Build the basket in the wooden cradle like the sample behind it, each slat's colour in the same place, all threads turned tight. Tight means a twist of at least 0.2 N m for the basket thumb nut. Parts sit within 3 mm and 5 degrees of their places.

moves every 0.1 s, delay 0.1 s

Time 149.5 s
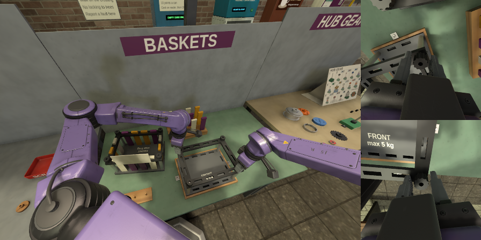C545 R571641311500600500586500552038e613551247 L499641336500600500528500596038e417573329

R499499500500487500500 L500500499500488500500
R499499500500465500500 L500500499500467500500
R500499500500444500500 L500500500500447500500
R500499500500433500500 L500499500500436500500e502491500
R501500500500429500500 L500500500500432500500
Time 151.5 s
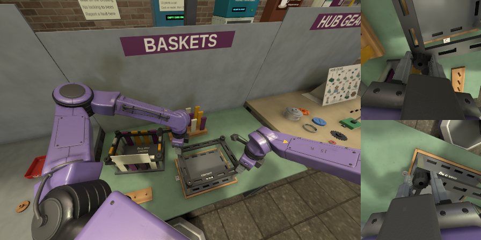C545 R571641311500600500446500416038e612550247 L499641336500600500501500400038e421556327

R500500499500428500500 L500500500500431500500
R500500499500427500500 L500500500499431500500e508483496
R500500500500427500500 L500500500499431500500
R500500500499427500500 L500500500500431500500e508483496
R500500500499428500500 L500500500500431500500
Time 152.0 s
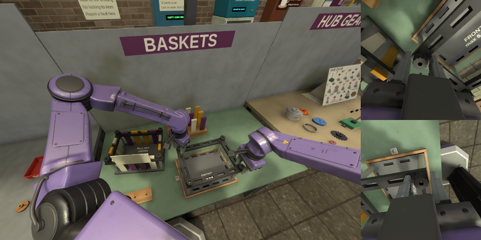C545 R571641311500600500545500411038e612549247 L499641336500600500584500446038e425548326

R500500500499428500500 L500500500500431500500e511481495
R500500500500428501500 L500500500500443500500
R500500500500427501500 L500499500500464500500
R500500500500440500500 L500499500500483500500
R500500500500462500500
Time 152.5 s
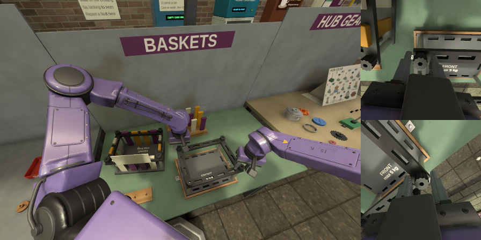C545 R571641311500600500600500491038e612549248 L499641336500600500599500514038e428542324

hold
hold
R500500499500499500500
hold
R500500499500500500462 L500500499500500500462
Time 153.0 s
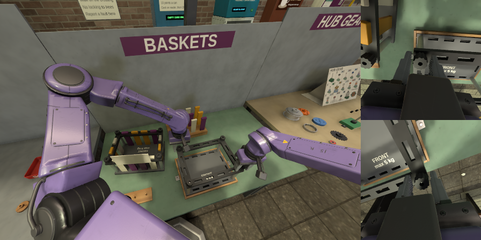C545 R571641311500600500600500506038e612549247 L499641336500600500599500515038e429542324

hold
hold
hold
R500500500500512500500 L500500500500511500500
R500500500500534500500 L500500500500531500500e492512504
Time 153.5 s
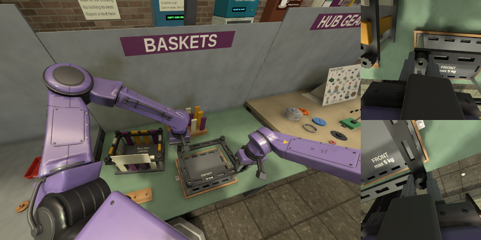C545 R571641311500600500600500504025e612549247 L499641336500600500599500513024e429542324

R500500500500555500500 L500500500500549500500
R500500500500567500500e498498501 L500500500500560500500e488521506
R500500500500571500500 L501500500500563500500
R500500500500572500500 L501500500500564500500
R500500500500573500500 L501500500500564500500e491518504
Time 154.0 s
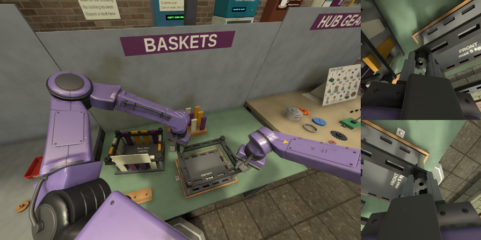C545 R571641311500600500566500425025e612549247 L499641336500600500579500439024e425549326

R500500500500573499500 L501500500500564500500
R500500500500573499500 L501500500500564500500
R500500500500572499500 L501500500500564500500e492516503
R500500500500572499500 L501500500500564500500
R500500500500572499500 L501500500500564500500
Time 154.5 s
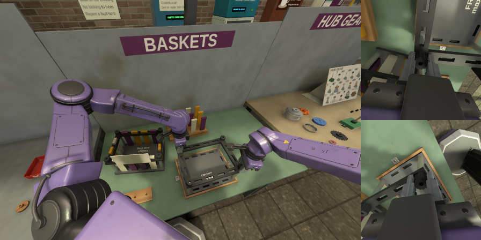C545 R571641311500600500470500405025e612549247 L499641336500600500500500400024e421556327

R500500500500573499500 L501500500500564500500e496516503
R500500500500573500500 L501501499500564500500
R500500500500573500500 L501501499500564500500
R500500500500572500500 L501501499500565500500
R500500500500572500500e498498502 L501501499500565500500e497513501
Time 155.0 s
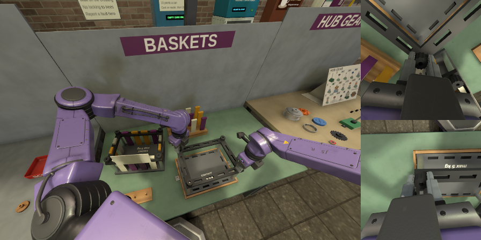C545 R571641311500600500403500478025e613550247 L499641336500600500420500439024e419561328

R500500500500572500500 L501501499500564500500
R500500500500573500500 L501501499500564500500
R500500500500573500500 L501501499500564500500e498512501
R500500500500573500500 L500501499500564500500
R500500500500572500500 L500501499500564500500
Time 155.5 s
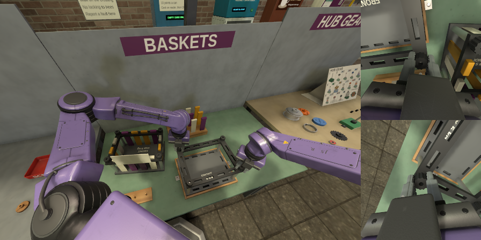C545 R571641311500600500424500565025e612549247 L499641336500600500402500517024e418565329

R500500500500572500500 L500501499500564500500e499512501
R500500500500572500500 L500501499500565500500
R500500500500573500500 L500501499500565500500
R500500500500573500500 L500501499500565500500
R500500500500573500500 L500501499500565500500e498510500
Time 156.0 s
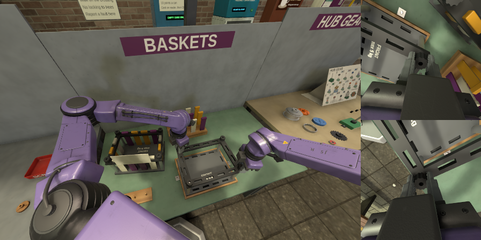C545 R571641311500600500526500597025e613550247 L499641336500600500461500592025e417570329

R500500500500574500500 L500501499500566500500
R500500500500562500500e499499500 L500501500500555500500
R500500500500540500500 L501501500500535500500
hold
hold
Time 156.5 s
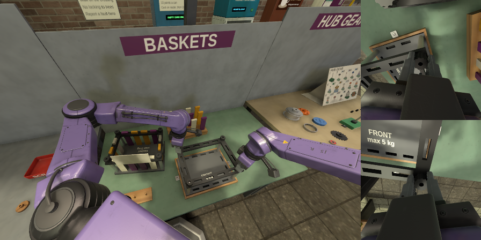C545 R571641311500600500584500554025e612550247 L499641336500600500525500597025e417572329

hold
hold
R500500499500501500513 L500500500500501500513
hold
R500500500500501500500
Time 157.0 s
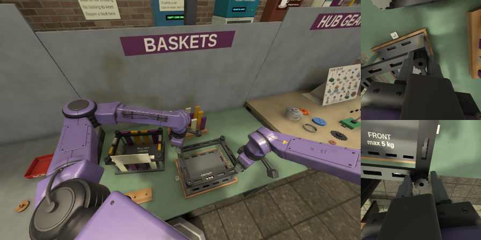C545 R571641311500600500585500553038e612550247 L499641336500600500527500596038e417572329

hold
R500499500500500500500 L500500499500497500500
R500491500500495500500 L500500500500479500500
R500482500500490500500 L500500500500459500500e500498500
R500473500500484500500 L500500500500443500500
R500468499500480500500 L500500499500436500500
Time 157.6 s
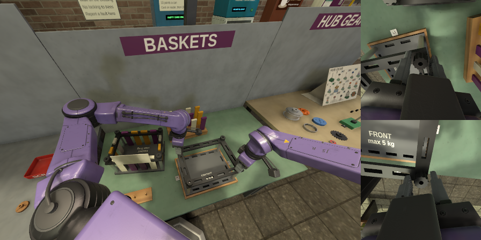C545 R571639311500600500583500556038e612549247 L499641336500600500509500600038e417572329

R500468500500480500500 L500500499500434500500
R500471500499484500500 L500499500500434500500e503491500
R500481500499490500500 L500500500500434500500
L500500500500434500500
L500500500500433500500
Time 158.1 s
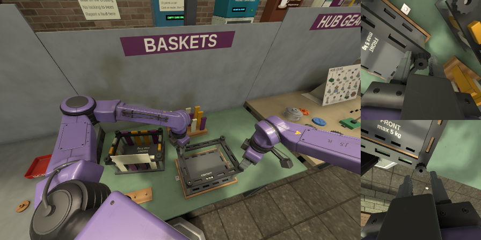C545 R571627311500600500566500575038e612544243 L499641336500600500420500560038e418568329

L500500500500433500500e502489499
L500500500500433500500
L500500500500434500500e502491499
L500499500500434500500
L500497500499437500496e503490499
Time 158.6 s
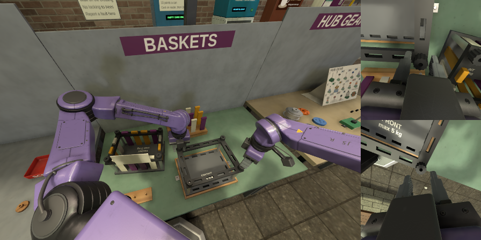C545 R571626311500600499566500575038e612543243 L499641336500600500405500469038e419563328

L500486500499453500500
L500472502500471500500
L500462506500480501500
L501459511500481501500
L503462519500479500500
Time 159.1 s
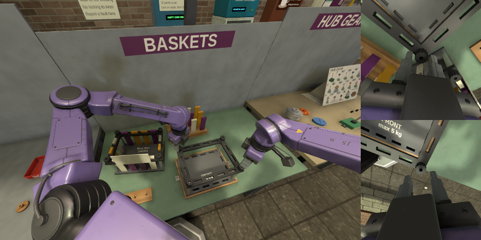C545 R571626311500600499566500575038e612544243 L499634336501600500434500425034e418558327

L504469527500477500500e506487498
L506480535500477500500e510493502
L506490541500476500500
L506500543500476500500
L506506543500476500500
